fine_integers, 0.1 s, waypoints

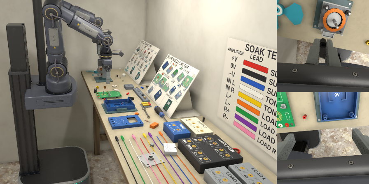R 321 -299 169, 0 0 -100, 0 -100 0, 110. L 369 244 206, 0 0 -100, 14 -99 0, 12. Base. Camera 34 -1836 646, 28 90 -34, 96 -29 3
32069,-29948,16856,-31405,17,35,11000,36897,24377,20649,-31309,-2182,-53,1166,0,0,0

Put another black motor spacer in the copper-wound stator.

32056,-29943,16867,-31410,16,14,11000,36545,24633,15718,-31271,-2259,66,22,15,43,0
